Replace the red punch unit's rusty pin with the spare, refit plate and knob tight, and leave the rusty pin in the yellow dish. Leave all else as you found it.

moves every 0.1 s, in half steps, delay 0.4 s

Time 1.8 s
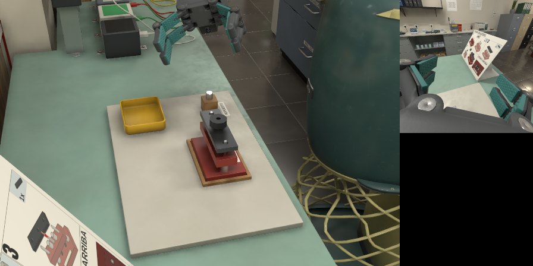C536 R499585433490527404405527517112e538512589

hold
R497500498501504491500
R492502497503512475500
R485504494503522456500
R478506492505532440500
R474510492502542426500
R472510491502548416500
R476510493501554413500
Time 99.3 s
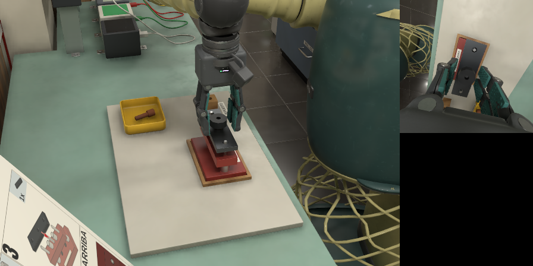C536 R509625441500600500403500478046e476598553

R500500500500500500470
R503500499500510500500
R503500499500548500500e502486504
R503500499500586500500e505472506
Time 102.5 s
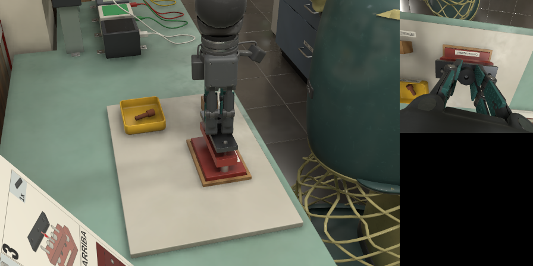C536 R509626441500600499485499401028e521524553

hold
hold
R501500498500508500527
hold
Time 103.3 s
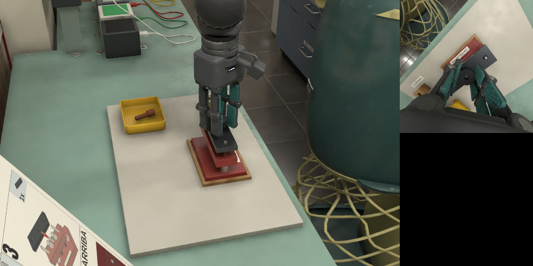C536 R509626441500600499428500431043e533516547

R503458502
R507436507495500504500e521480534
R510424517489500509540e532470556
R520420531479500517540e556458585
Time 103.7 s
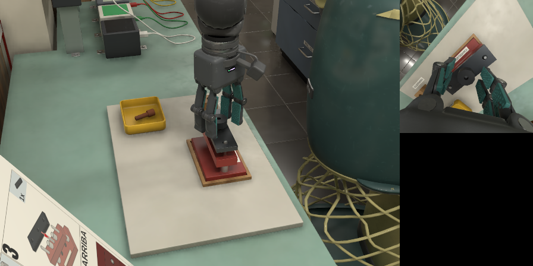C536 R509625441500600500426500432056e534516547

R530422540471500521540e573454606
R534426545467500523540e571462619
R531436543470500523519e546482617
R522452532476500517500e526494593
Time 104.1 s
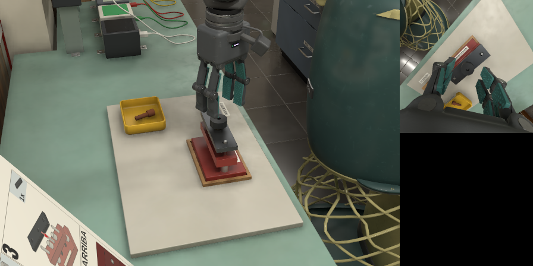C536 R510611443495600494426492433061e541509559

R515468520484500509500e510502563
R507486507e501504530
R502498501499500502500e497502508
Re497500501
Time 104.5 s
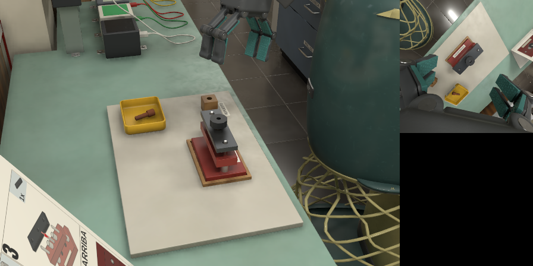C536 R517596452479593471430465438112e553504582

hold
R500500500
hold
hold
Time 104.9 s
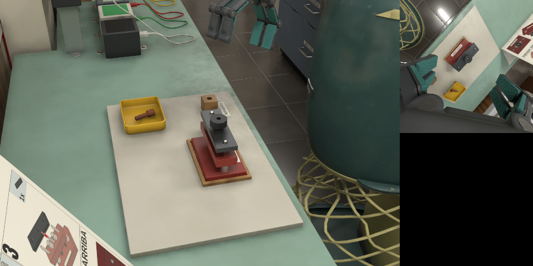C536 R519593454476591466431459440112e553504586

hold
hold
hold
hold
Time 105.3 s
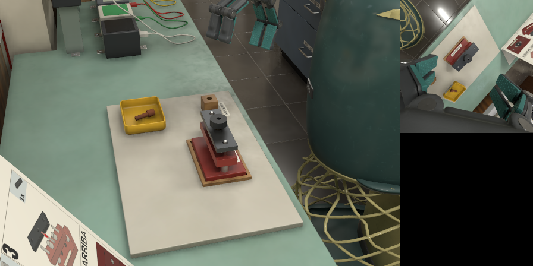C536 R519593454476591467431460440112e553504586

hold
hold
hold
hold
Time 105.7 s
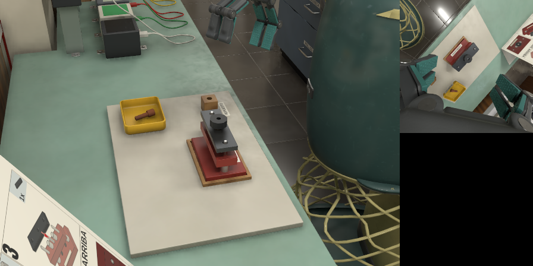C536 R519593454476591467431460440112e553504586

hold
hold
hold
hold
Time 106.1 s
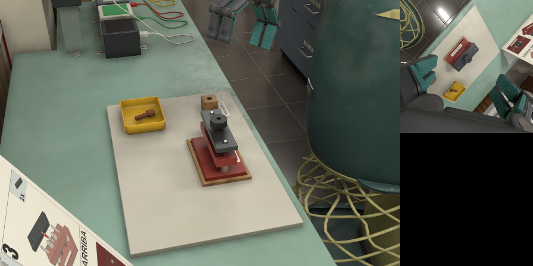C536 R519593454476591467431460440112e553504586

done
